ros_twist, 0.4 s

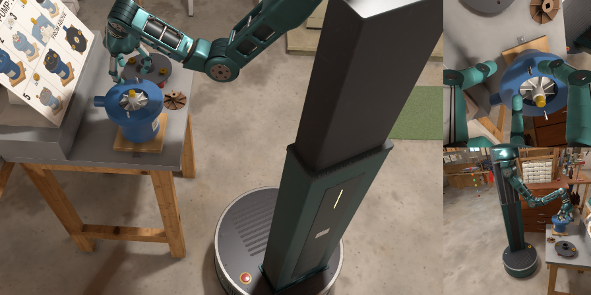R 399 372 201, -1 0 -100, -98 -18 1, 67, tips 0 -42 153, 37 21 153, -36 21 153. Base. Camera -533 507 1050, 54 -25 -81, -42 -91 0

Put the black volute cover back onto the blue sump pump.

twist: {linear: {x: 0.175, y: -0.075, z: -0.077}, angular: {x: 0.00, y: -0.01, z: -0.02}}
gripper: {position: 0.067}
thumb: {thumb_x: 0.000, thumb_y: 0.000, thumb_z: 0.000}
index: {index_x: 0.000, index_y: 0.000, index_z: 0.000}
middle: {middle_x: 0.000, middle_y: 0.000, middle_z: 0.000}
cmd_vel: {linear: {x: 0.000, y: 0.000}, angular: {z: 0.000}}
